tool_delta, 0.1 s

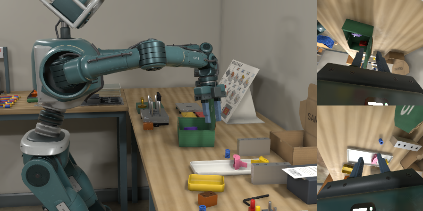R 198 384 1534, 13 97 -19, 84 0 55, 40. L 221 349 1959, -1 77 -63, 100 1 0, 36. Base. Camera 1386, 0 21 98, 100 0 0

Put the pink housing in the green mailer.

R440509531512504537500 L501500500 B500500500
